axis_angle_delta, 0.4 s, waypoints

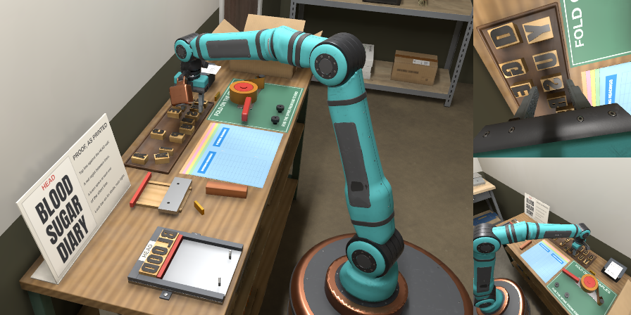R 574 -553 53, 0 0 -100, -91 41 0, 55. Camera 662 1046 942, -13 -81 -57, -99 14 2

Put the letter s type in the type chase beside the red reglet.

position: 0.0 0.2 0.0
